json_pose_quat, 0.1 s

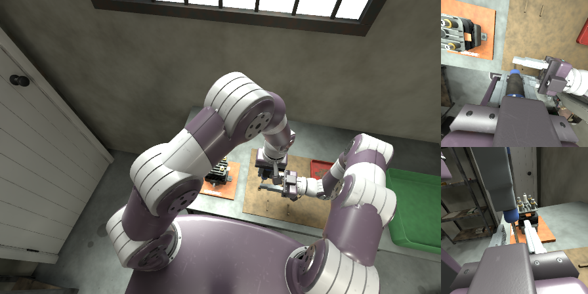R 373 -83 973, 0 100 -8, 100 0 1, 40. L 370 -79 1039, 0 -1 -100, 1 -100 1, 31. Base. Camera 12 12 1718, 54 11 -84, 21 -98 0
{"right": {"position": [0.373, -0.083, 0.973], "rotation": [0.479, -0.517, -0.521, -0.481], "gripper": 0.040}, "left": {"position": [0.370, -0.079, 1.039], "rotation": [0.004, 1.000, 0.004, -0.001], "gripper": 0.031}, "base": [0.000, 0.000, 0.000]}

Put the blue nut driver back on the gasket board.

{"right": {"rotation": [0.479, -0.518, -0.521, -0.481], "gripper": 0.000}, "left": {"position": [0.370, -0.079, 1.040], "gripper": 0.000}}
